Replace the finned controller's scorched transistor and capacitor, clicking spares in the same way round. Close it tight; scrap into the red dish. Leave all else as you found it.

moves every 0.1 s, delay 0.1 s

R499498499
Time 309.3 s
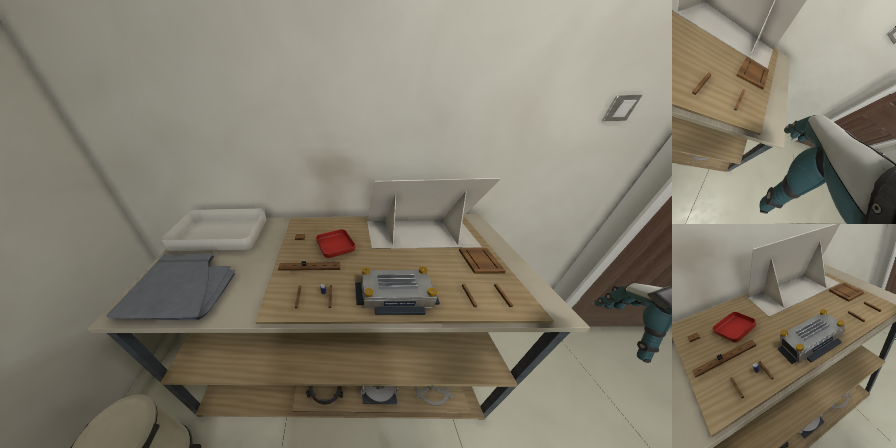C534 R640611313500600500531500595096t515488623i521606624m504606625r487607622l472604602e604605229 E517529

R496498495500504500500
R491498489500511500500
R485497480500520500500
R480497473500528500500
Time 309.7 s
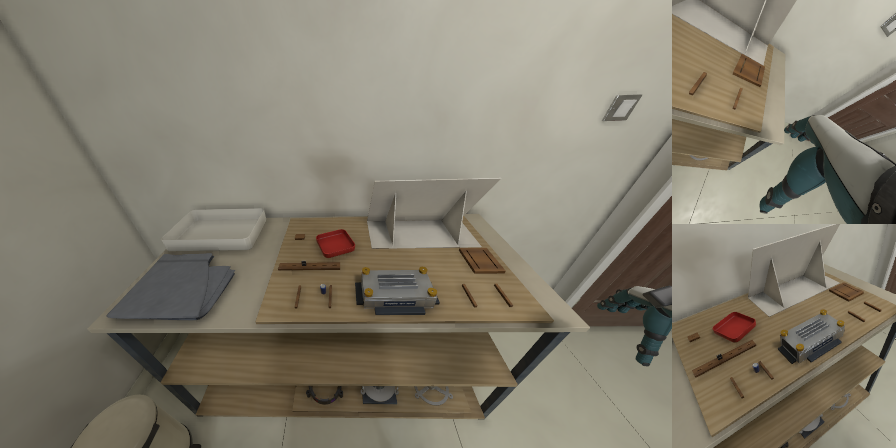C534 R638611311500600500540500592096t515488623i521606624m504606625r487607622l472604602e604605226 E517529

R478498470500531500500
R479498471500530500500
R482498476500526500500
R486498482499519500500
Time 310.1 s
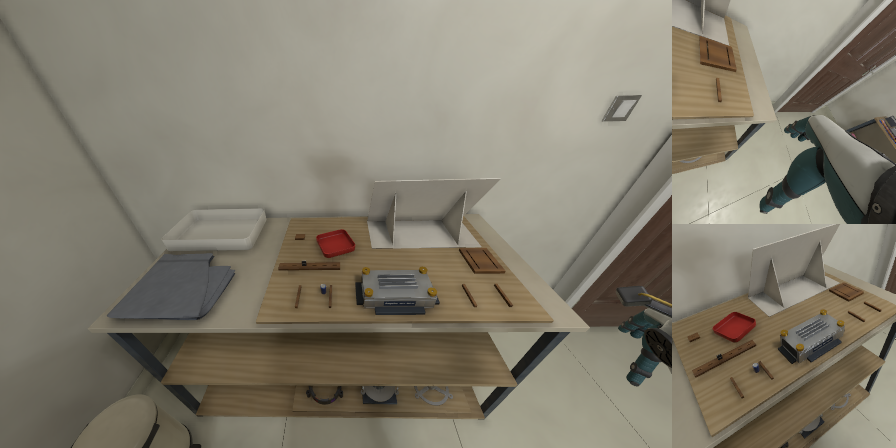C534 R630610300500600501573499569096t515488623i521606624m504606625r487607622l472604602e603610219 E517529

R491499489499512500500
R496499495
hold
hold
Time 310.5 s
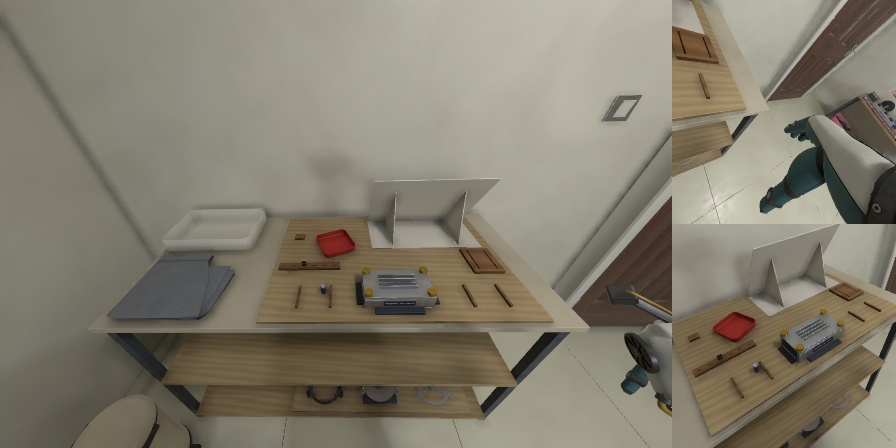C534 R628611296500600501582500557096t515488623i521606624m504606625r487607622l472604602e599614220 E517529

hold
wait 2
R498497500
R497496500
hold
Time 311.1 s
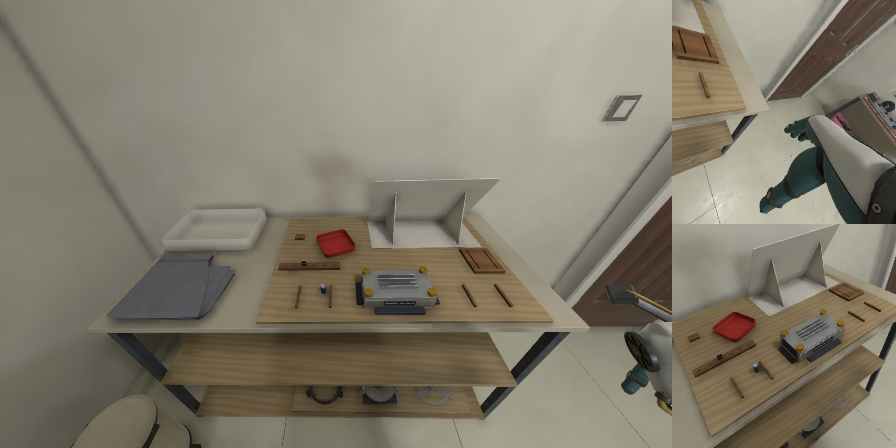C534 R628610296500600500582500557096t515488623i521606624m504606625r487607622l472604602e598614221 E517529

hold
hold
B500499502
B499497507
B498494516
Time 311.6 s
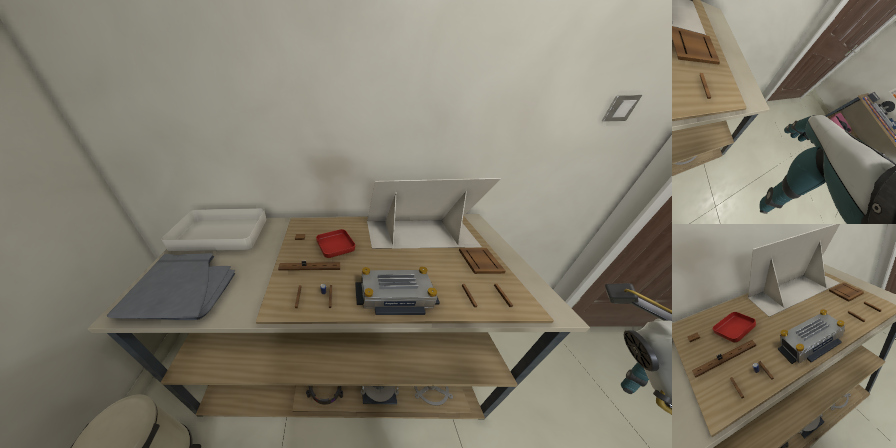C534 R627610296500600500582500557096t515488623i521606624m504606625r487607622l472604602e598614221 E517529

B497490526
B496486535
B495483543
B495480551
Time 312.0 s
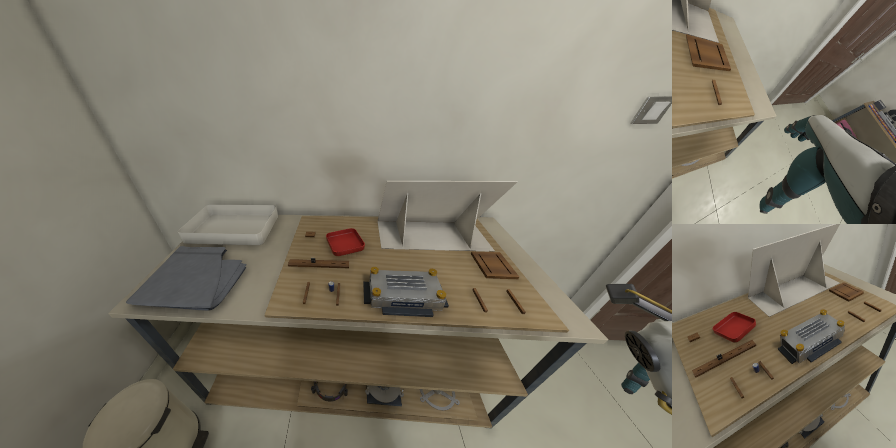C534 R628610296500600500582500557096t515488623i521606624m504606625r487607622l472604602e599614221 E517529

B494477559
B493475566
B493473571
B493471575
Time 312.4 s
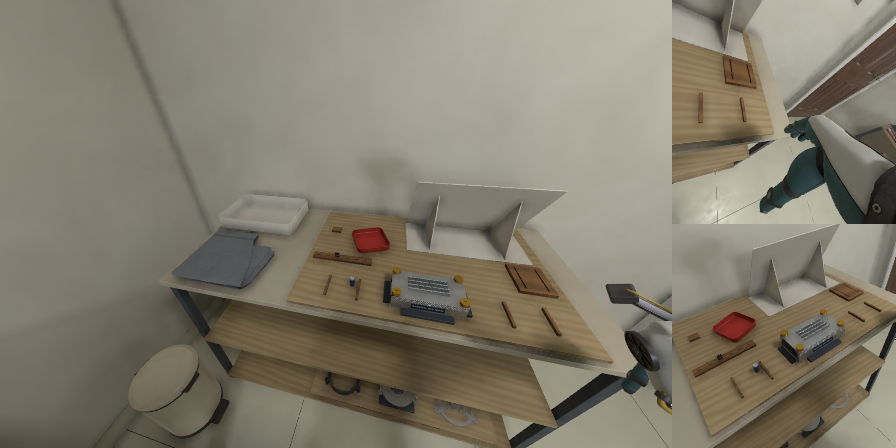C534 R628610296500600500582500557096t515488623i521606624m504606625r487607622l472604602e598614221 E517529

B493469579
B492469581
B492468583
B492468583
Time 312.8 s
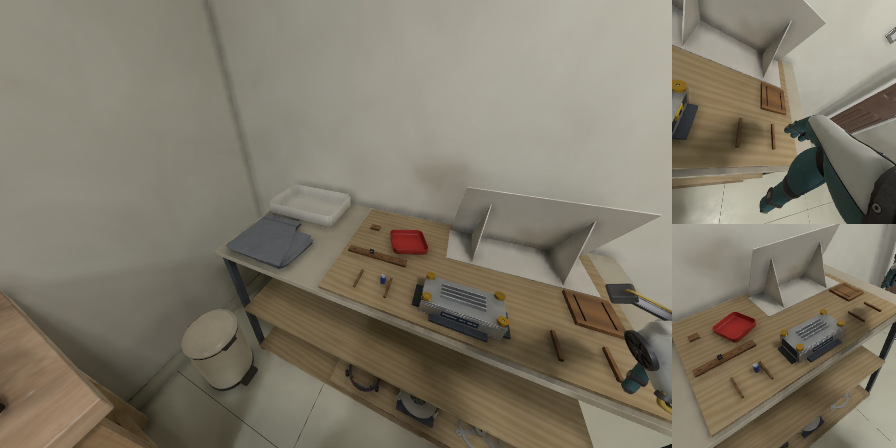C534 R628610296500600500582500557096t515488623i521606624m504606625r487607622l472604602e598614221 E517529

B492468582
B492468582
B493470578
B493471574
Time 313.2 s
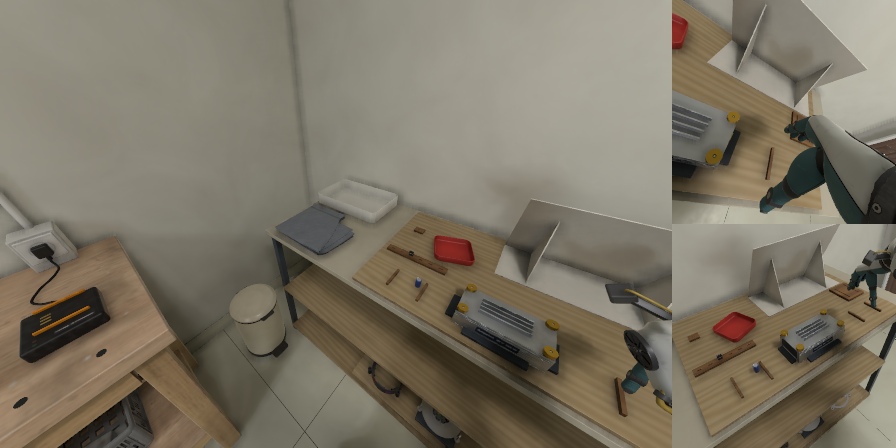C534 R627610296500600500582500557096t515488623i521606624m504606625r487607622l472604602e598614222 E517529

B493473569
B494475563
B494478556
B495481549
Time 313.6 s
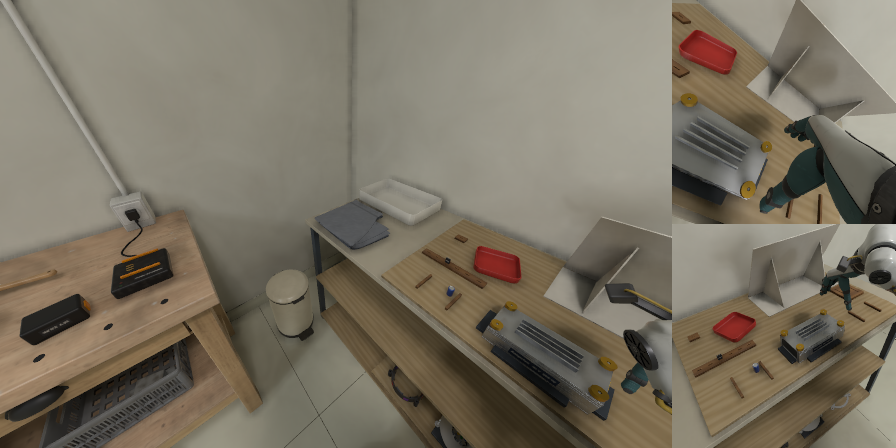C534 R627610296500600500582500557096t515488623i521606624m504606625r487607622l472604602e598614222 E517529

B496485541
B496488533
B497491524
B498494514
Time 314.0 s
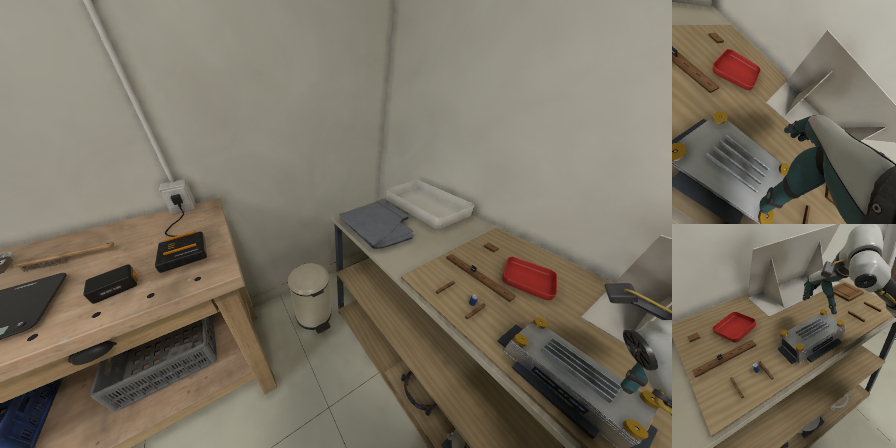C534 R627610296500600500582500557096t515488623i521606624m504606625r487607622l472604602e597614222 E517529

hold
hold
hold
hold
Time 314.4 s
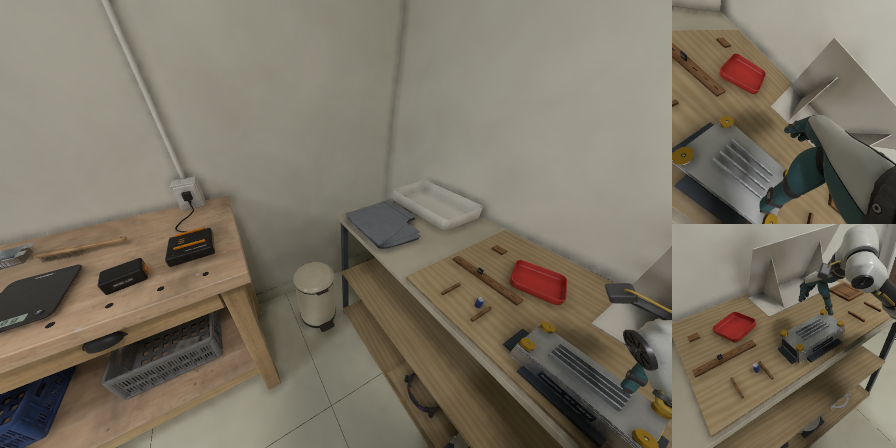C534 R627610296500600500582500557096t515488623i521606624m504606625r487607622l472604602e598614222 E517529

hold
hold
hold
R498499500e499498497
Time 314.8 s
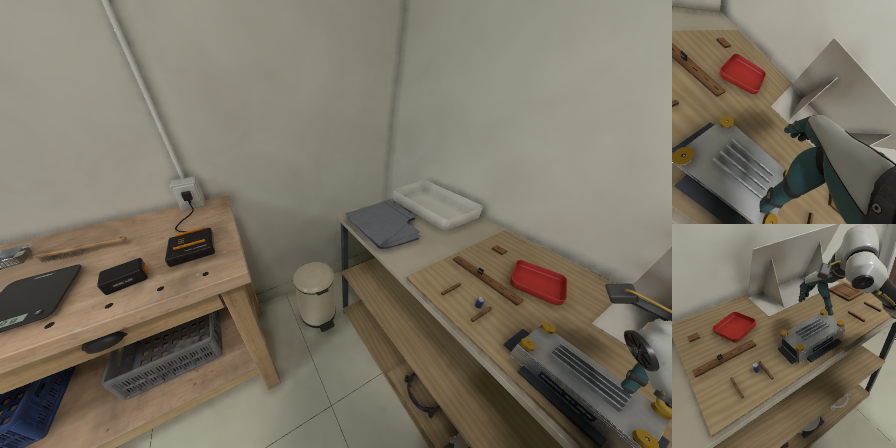C534 R627610296500600500582500557096t515488623i521606624m504606625r487607622l472604602e598614221 E517529

Re497496496
Re495494494
Re494493493
Re492492493
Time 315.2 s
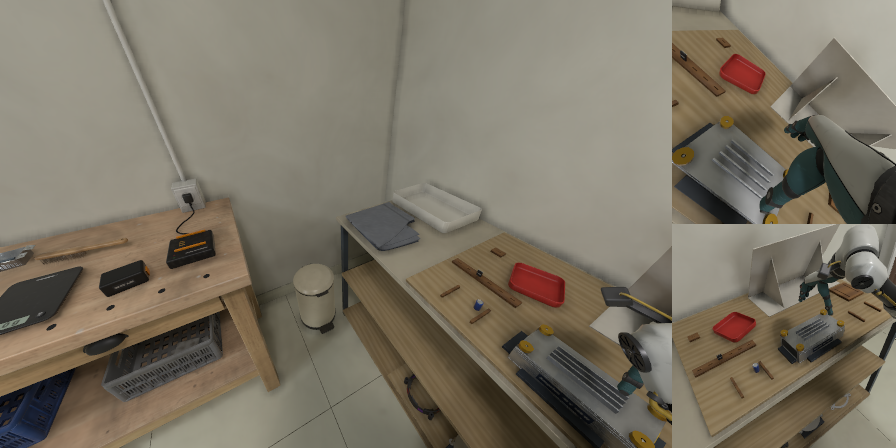C534 R628612297500600500582500557096t515488623i521606624m504606625r487607622l472604602e597616221 E517529

Re491490493
Re490489492
Re489488491
Re489487491
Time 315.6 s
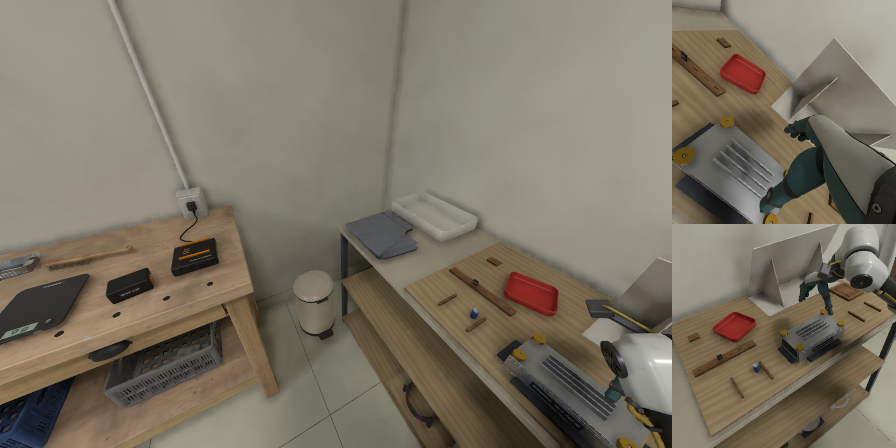C532 R629620299500600500582500557096t515488623i521606624m504606625r487607622l472604602e594619222 E517529

Re489486491
Re489485491
Re489484491
Re489483492
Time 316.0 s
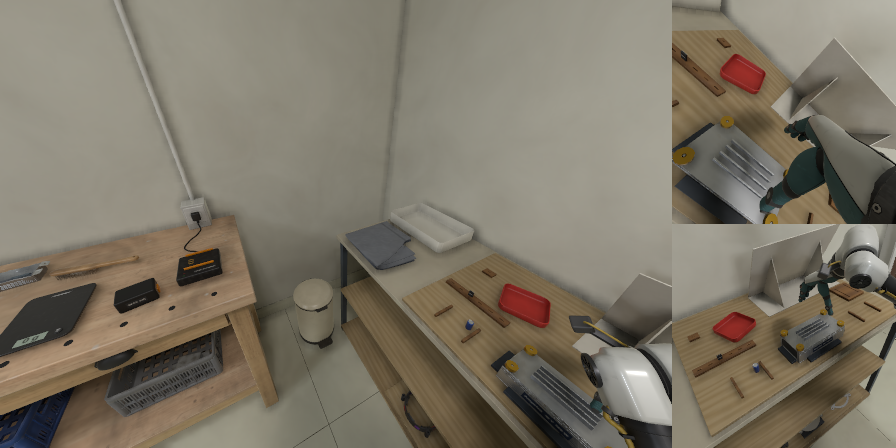C531 R630630303500600500582500557096t515488623i521606624m504606625r487607622l472604602e589623223 E517529

Re489483492
Re490483492
Re490483493
Re492484494
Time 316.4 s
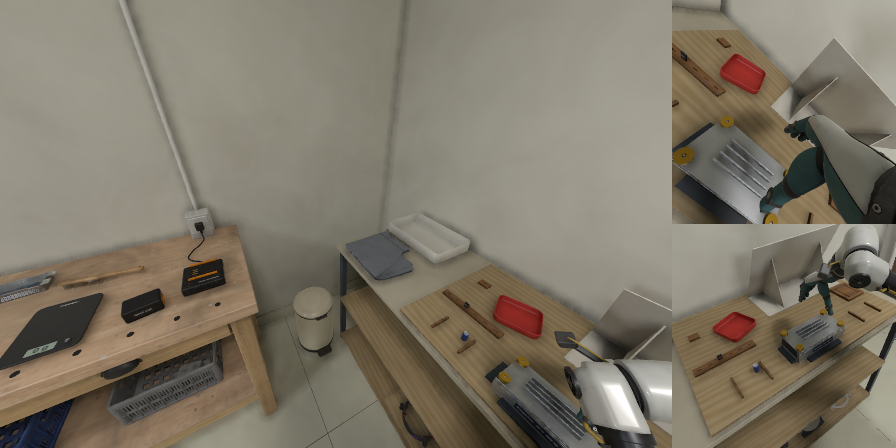C530 R630641305500600500582500557096t515488623i521606624m504606625r487607622l472604602e585627223 E517529

Re493486495
R499499500e495488495
R499497500e497489496
Re498492497
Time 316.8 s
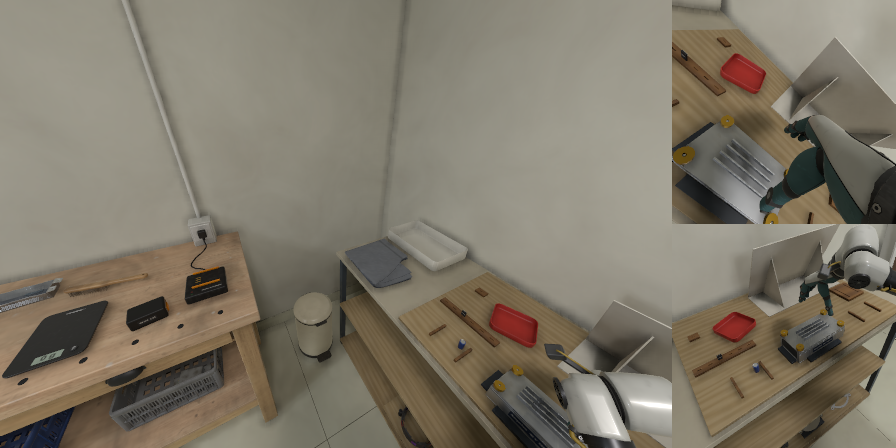C529 R631647306500600500582500557096t515488623i521606624m504606625r487607622l472604602e583630223 E517529

hold
hold
R499498500
hold
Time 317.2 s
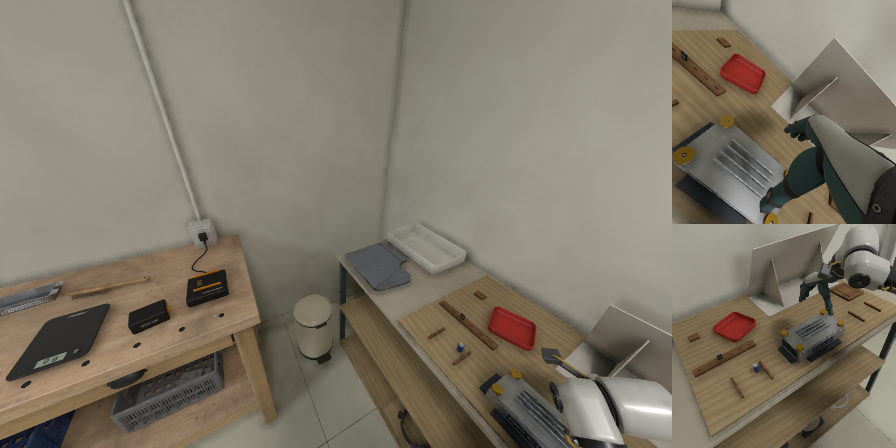C529 R631650306500600500582500557096t515488623i521606624m504606625r487607622l472604602e582631223 E517529

hold
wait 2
E487504
E462511
E428521
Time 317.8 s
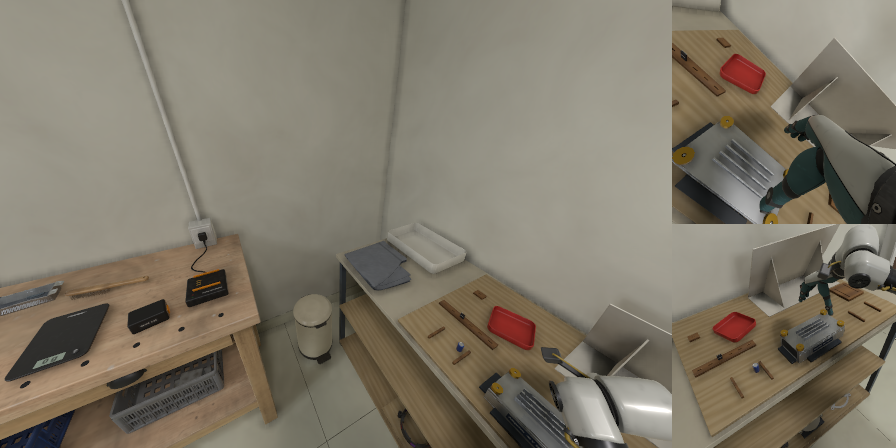C529 R629649310500600500581500559096t515488623i521606624m504606625r487607622l472604602e582630225 E516529

E396531
E373538
E362541
E365540
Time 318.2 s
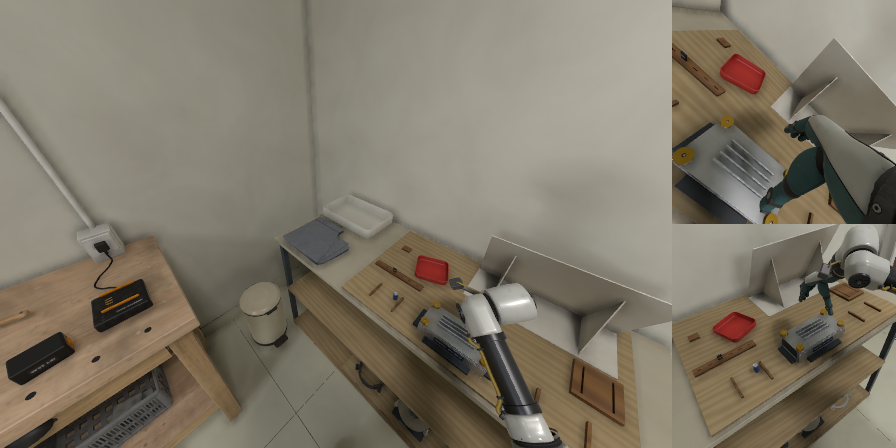C537 R582646358500600500548500588096t515488623i521606624m504606625r487607622l472604602e575627262 E491536

E384535
E414526
E450515
hold
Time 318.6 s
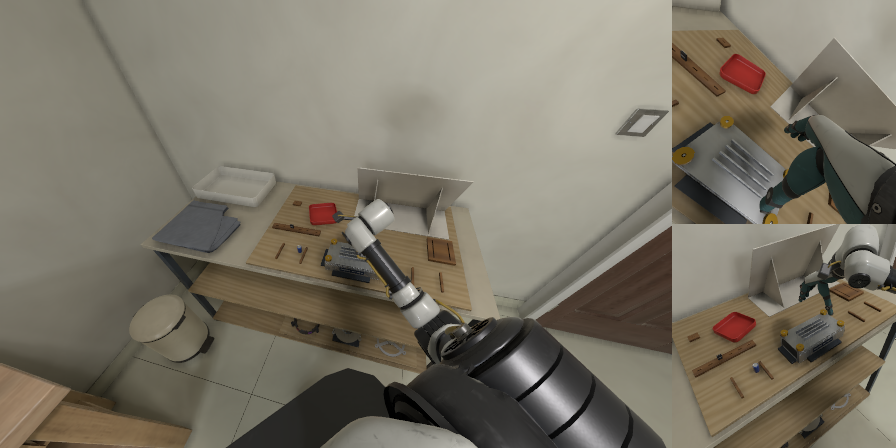C545 R517643383500600500506500600096t515488623i521606624m504606625r487607622l472604602e552624293 E466544

hold
hold
hold
hold
hold
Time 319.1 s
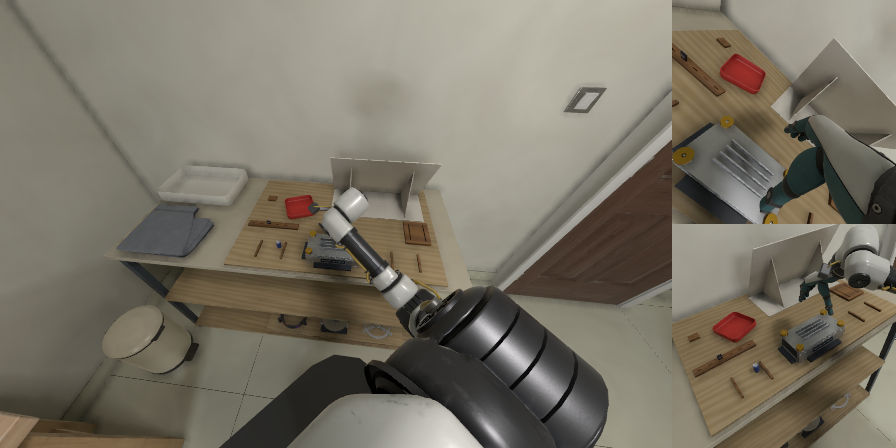C546 R504643385500600500497500600096t515488623i521606624m504606625r487607622l472604602e547624298 E461545

hold
Rr500497501
Ri501500500m501500500r500476499l501488505
Ri502500500m502500500r501442481l504457504
Ri502500500r502441455l507438480
Rr503464450l505452456
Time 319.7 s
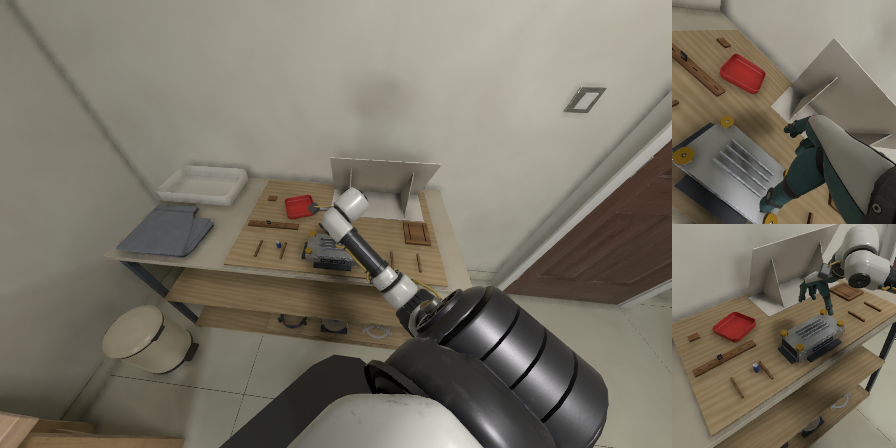C546 R504643385500600500497500600096t515488623i523605624m505606625r488561612l474573609e547624298 E461545

Rr501490469l502480458
Rr501499490l501498479
Rr500500495l501501493
R500498497500502500500t500508501i500489501m500492500r500501496l501501496
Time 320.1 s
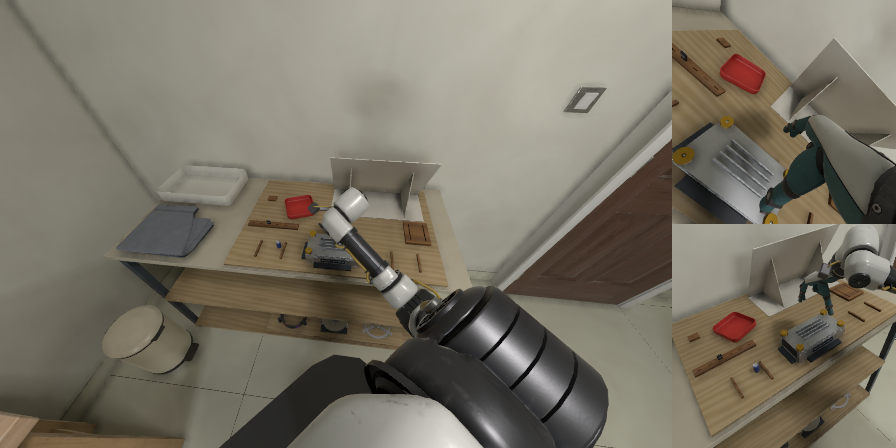C546 R504643385500600500497500600096t515488623i523606624m506606625r490539570l479538563e547624298 E461545

R503498490500508500500t500512501i500485501m500488500
R506499482500516500500t500514501i501487500m500488500
R509499473500525500500t500512500i501489500m500488500r500500499
R511499469500530500500t500513500i500488500m500488500
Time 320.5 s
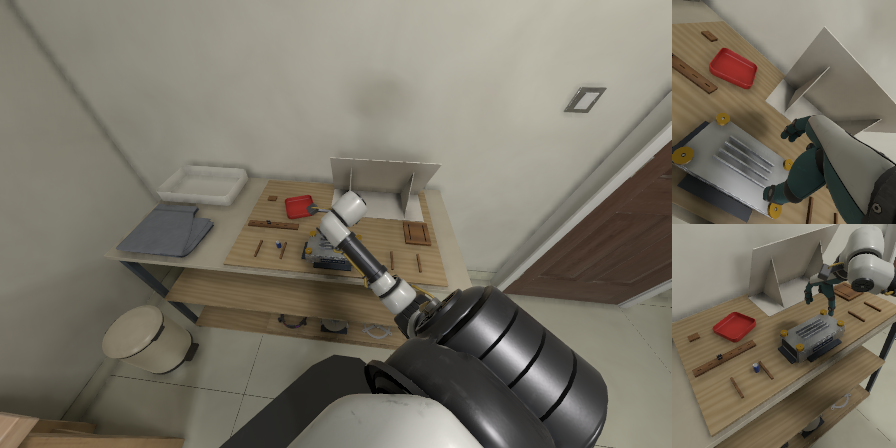C546 R506643380500600500512500599075t515501624i524590625m506594625r490540567l479539560e545625295 E461545

R512499467500531499500t500513500i500488500m500488500
R511499471500528499500t500512500i500494500m500488500
R508499478500522499500t500503500i500495500m500495500
R506499485500515499500t500502500m500495500
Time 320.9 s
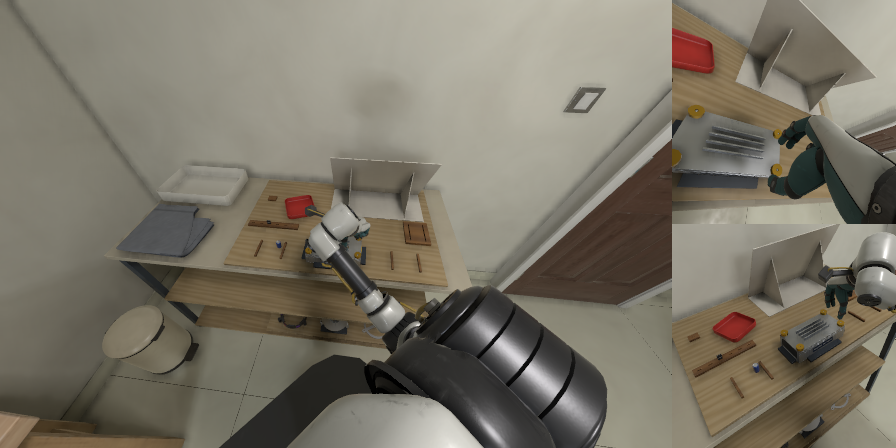C546 R511643369500600501550500587046t515516624i524578625m506578625r490540566l479539559e538630287 E461545

R502499492499508500500t500499500i500499500m500499500
Rt501513498i499494499m500493498r500500499l500500499
Rt500501500i500499500m500499500r500501500l500499500
Rt501514498i499492499m500493499r500501498l500500499
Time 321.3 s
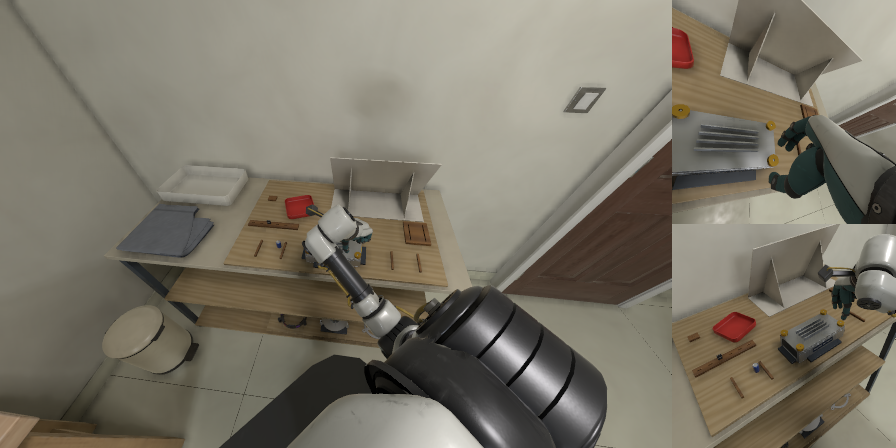C546 R512643366500600500559500581035t516523624i523572625m506573624r490540566l479539559e535631285 E461545

Rt499497501i501502501m501501501r500500501l500500501
Rr500500501
R500498499t499493501
Rt500497500
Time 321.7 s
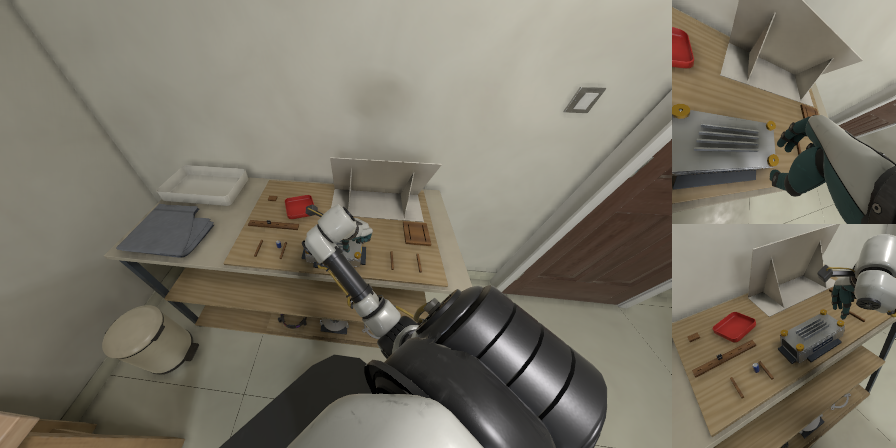C546 R512643366500600500559500581037t515521625i524573626m507573625r490540566l479539560e535631285 E461545

hold
R499499499
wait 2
R503504500500507499500t500502500i500497500m500499500
R506511501500515500500t501512498i499492498m499494498r500500498l500500499
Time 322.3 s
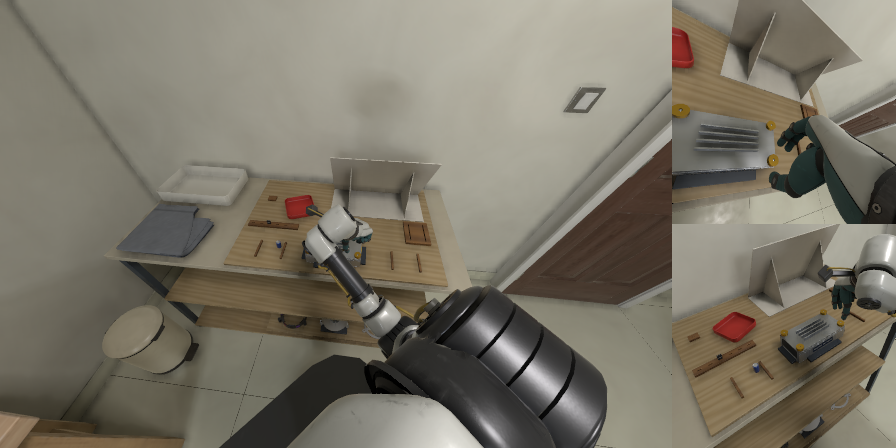C546 R512643366500600500559500581039t515519624i524574626m507574625r490540566l479539560e536631285 E461545

R510518503500524500500t500504500i500496499m500496500r500500499
R512522503500528500500t501513497i499492498m500494498r500500499
R511523502500525499500t500497501i500502501m500501501r500500501
R507523501501518499500m500501501l501500501
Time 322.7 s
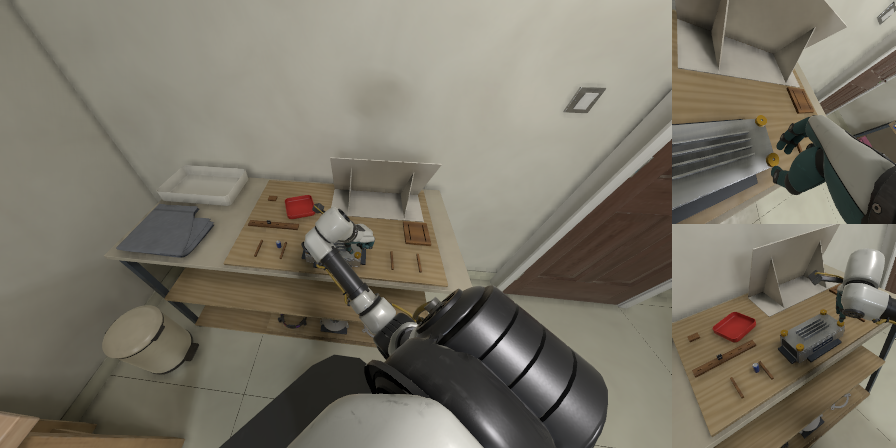C546 R516651367500600500582500558022t516530623i523566624m506568624r490540565l478539559e533631287 E461545

R503519501501509500500
R501516500
R500509499
hold
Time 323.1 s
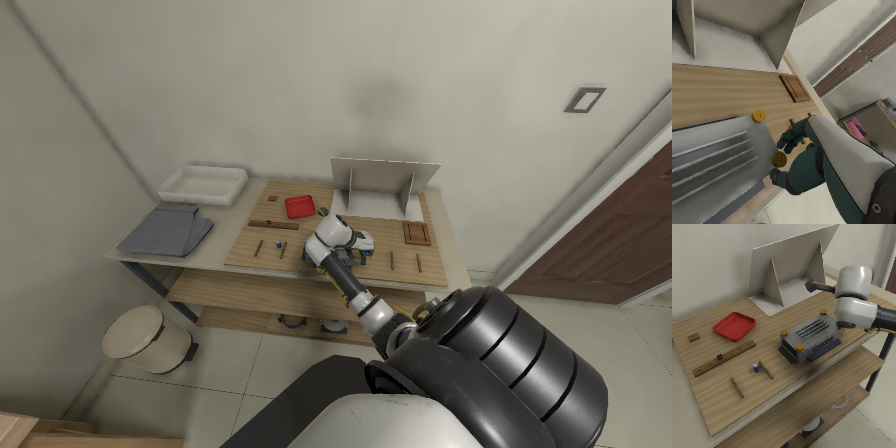C546 R518659368500600500588500548031t515524624i524570626m506570625r490540566l479539560e532631287 E461545

hold
Rt500506500i500494500m500495500
R499499499499500500500
R499499499499499500500i500494500m500495500
R499499499500498500500t500505500i500495500m500495500
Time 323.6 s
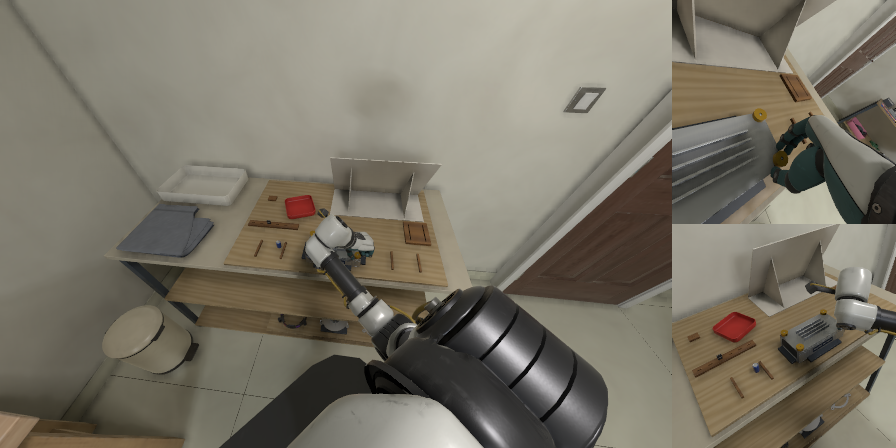C546 R517659368500600500588500548023t515528625i524566626m506566625r490540566l479539560e532631287 E461545

R500499499500497500500t501512497i499494498m500494498r500500499l500500499
R499499499500496500500t502524491i498488496m499489495r500500497l500500497
R499499499500493500500t504530487i498485494m499486493
R499499499500490500500t502521492i499489496m499489495r500500497l501500497
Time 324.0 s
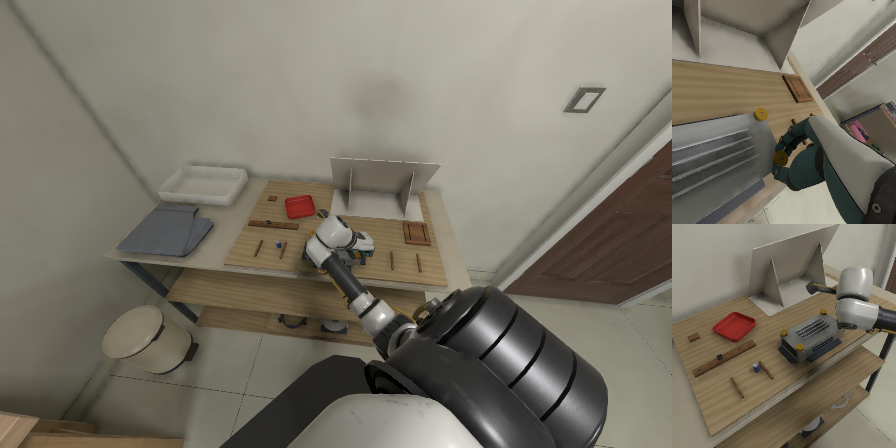C546 R517659368500600500586500551017t515532624i523563625m506564625r490540565l479539559e533631286 E461545

R500499499500485500500t501517494i499491497m500491496r500500497l501501497
R500499499500482500500t500519493i498490497m500490496r500500497
R500499499500479500500t500522491i498489496m500490495r500500497l500500498
R499499499500477500500t499519493i498491497m500491496r500500497l500500498
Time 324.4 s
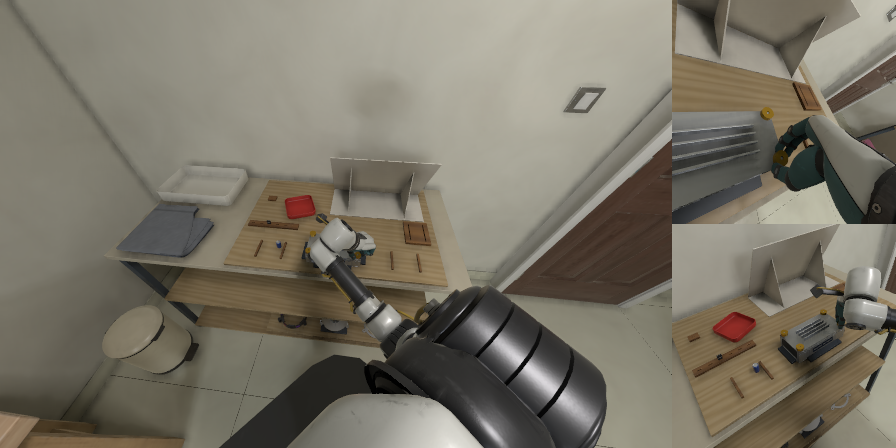C546 R517659368500600500573500569016t517532624i524563625m506563625r490540561l479540555e540631282 E461545

R499498499500474500500t499517494m500492496l500500498
R499498499500472500500t500521492i498489497m499490496r500501498l500501498
R500499499500467500500t500519493i499490497m499490496r500501498
R500499499500461501500t500520493l500501499
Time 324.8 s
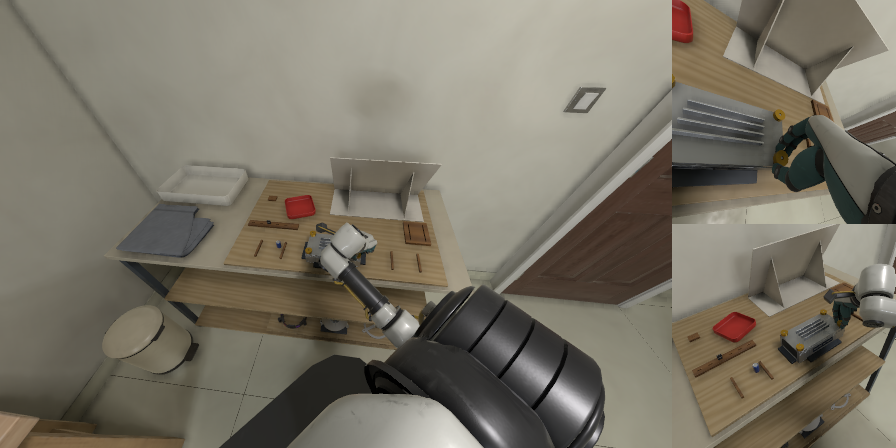C546 R517659367501600499548500588016t516532624i523563625m506563625r490540558l479540552e548631280 E461545

R500499499500454501500t500523491i499489496m500489495r499501499l500501499
R500499499500449500500t501525490i498487496m500488495
R500498499500446500500t502528488i498487495m500486494r499501499
R500498499500447501500r500502499
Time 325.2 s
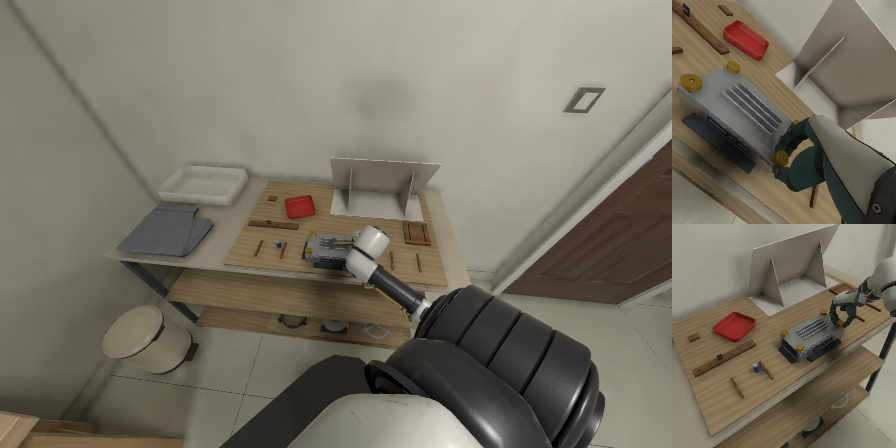C546 R518660368501600500489500599015t515532624i524562625m506563625r490542557l478542551e572619282 E461545

R499498500499452501500t501527489m499486494
R499498500499458501500t501526489
R499498500500462501500t501525490i497488496m499487494
R500498501500465500500
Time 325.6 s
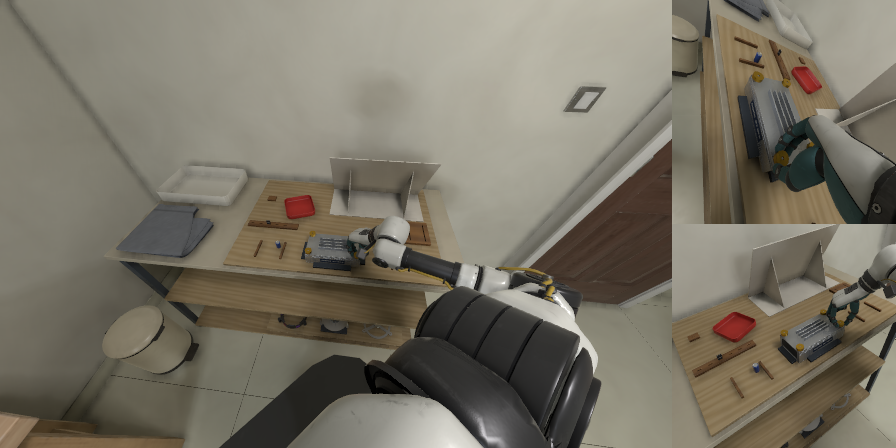C546 R517660367501600500430501571015t514532624i524561625m506564625r490543556l478542551e590595295 E461545

R500498501500466500500t502524490i498489496
R499499501500467500500t502522491i498489496m500488495
R499499501500465500500t502523491
R499498501499462500500t501524490
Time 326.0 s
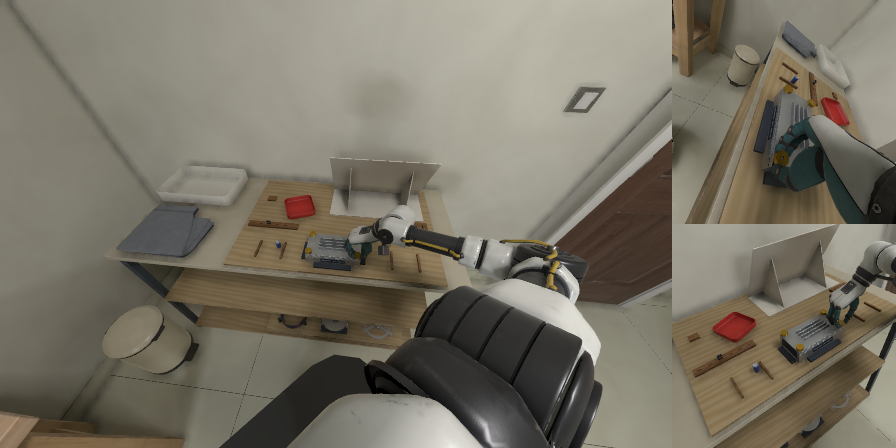C546 R518660367500600500403500526015t515532624i523562625m506563625r490543556l478542551e589589304 E461545

R499498501499459500500t501526490i498488496m500488495
R499498500500454500500t501526489m500487494
R498498500500450500500i498487495
R498498500500447499500
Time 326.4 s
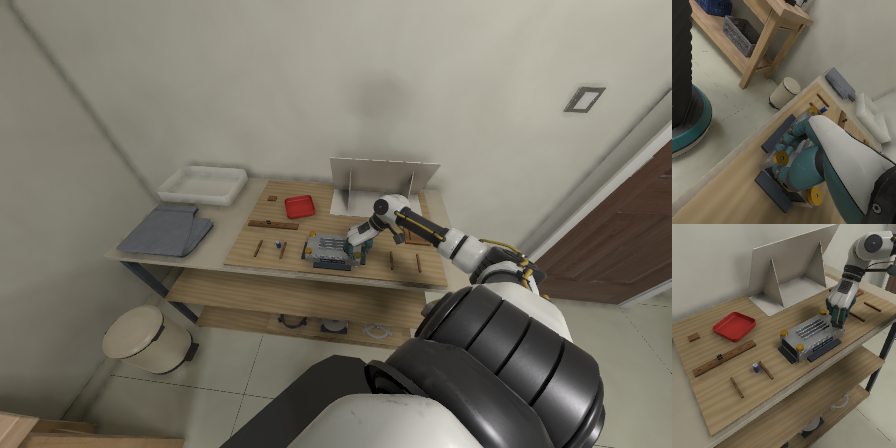C546 R518659368500600500403500477015t515532624i523562625m507563625r490543556l478542551e579598308 E461545

R498498500499448499500
R497498499499465499500
hold
hold
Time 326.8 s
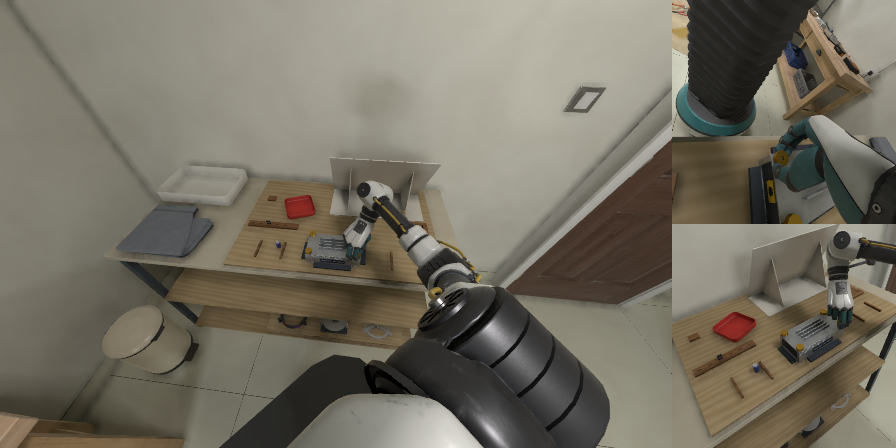C546 R518659368499600500436500423015t515532624i523562625m507563625r490543556l478542551e557608314 E461545

Rt501527488
hold
R498498499t500515495i499493498m499493497
R498498499500503499500t500500501i500500501m500499500
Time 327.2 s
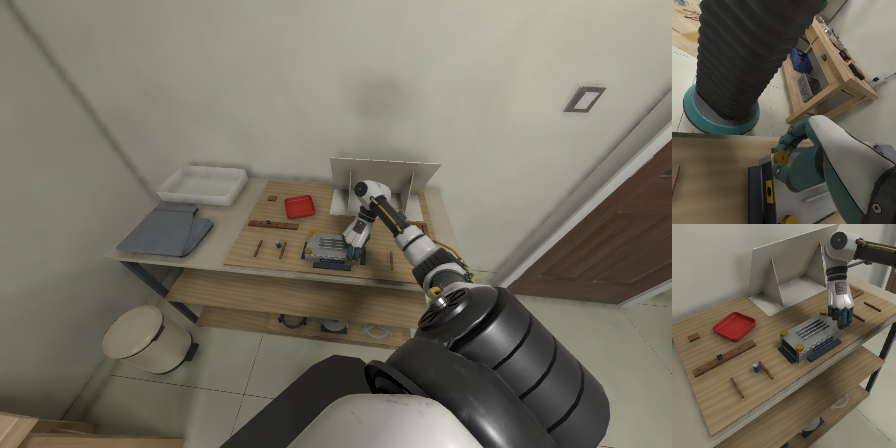C546 R517659368500600500438500422015t515532623i523562625m507563625r490543556l478542551e556608315 E461545

R499498499500516499500t500498500i500502500m500502500
R499498499500535499500t500497500i500504500m500504500
R500499499500549500500t500495500i500506500m500506500r500499502l500499501
R501498498500553500500t500494500i500507500r500496504l501497503
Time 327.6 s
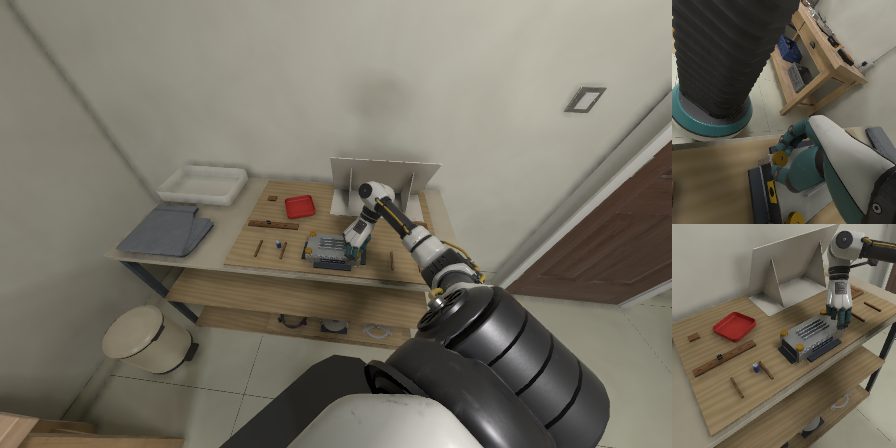C546 R518659368501600500422501437021t515529624i524565625m507565625r490543556l478542551e564606312 E461545

R501498498500551501500t500496500i500503500r500499505l500498505
R499498498500546501500r500499503l500499503
R498499498501540500500r500500502l500500502
R498499499501537500500r500500502l501500502
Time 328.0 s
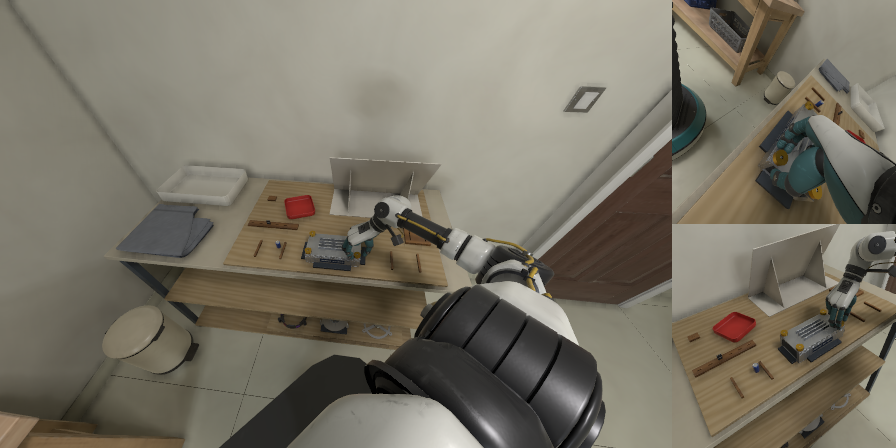C546 R518659368501600500400501501031t515524624i524570625m507570625r490541561l478539555e584593306 E461545

R498499499500536500500r500500502
R498499499500535501500r500500502
R499499498501535501500r500500502l500500502
R499500499501538500500m499500500r500500502
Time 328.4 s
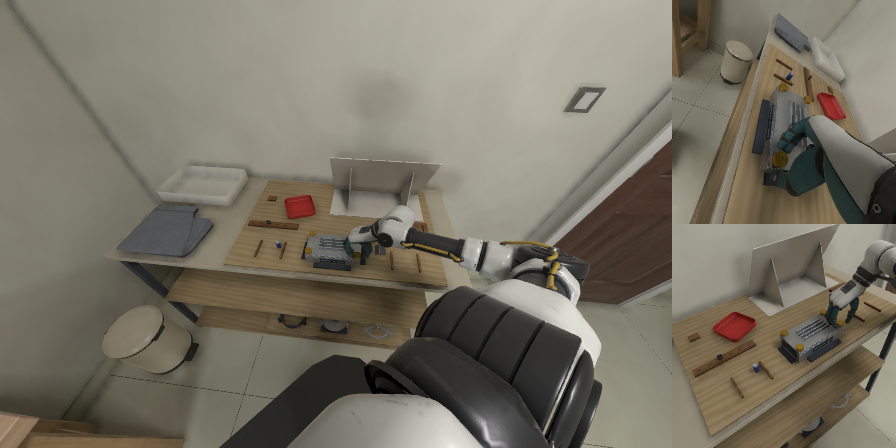C546 R517659367500600499413501549031t515524624i524570625m507570625r490541563l479539557e591588301 E461545

R498499499500541499500r500500502l500500502
R498499500500545499500
R499499500501550499500
R499499500501555499500
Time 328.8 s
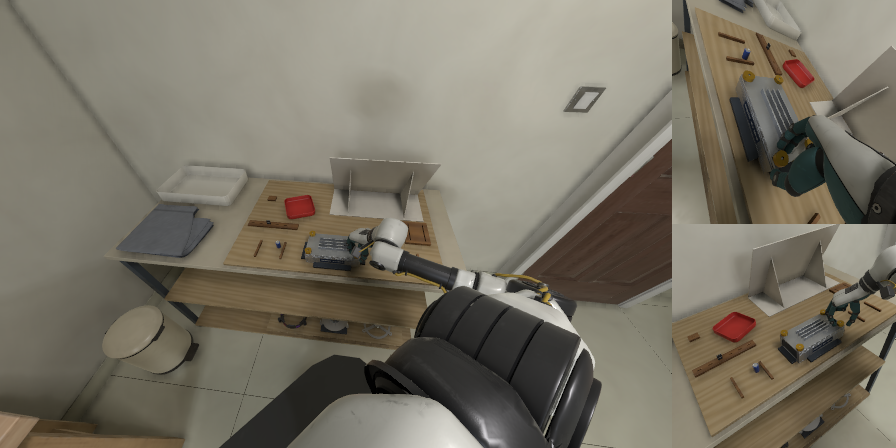C546 R517659367500600499451501587031t515524624i524570625m506570625r490541565l479539559e586604290 E461545

R499499500500558499500
R498500500500558499500
R497500499499557499500
R498500499499557499500
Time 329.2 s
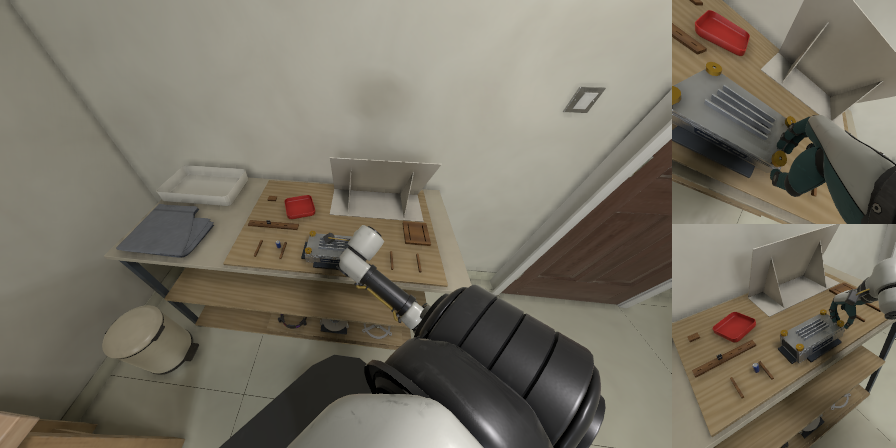C546 R518659368499600500525500597031t515524624i524570625m506570625r490541566l479539559e559627280 E461545

R498499500499557499500
R498499499499548498500
R498498499499527498500
hold
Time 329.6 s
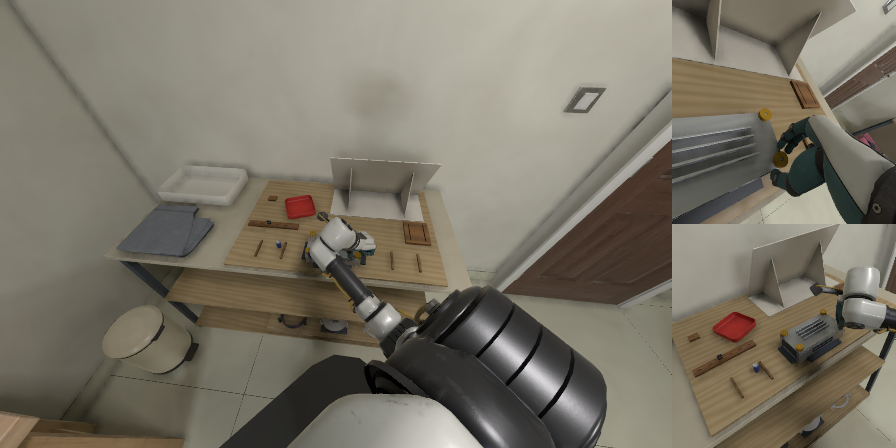C546 R518659368499600501584500554031t515524624i524570625m506570625r490541566l479539559e535631285 E461545

hold
hold
R499499498500499500500t500509500i500496500m500496500
R499499498500498501500
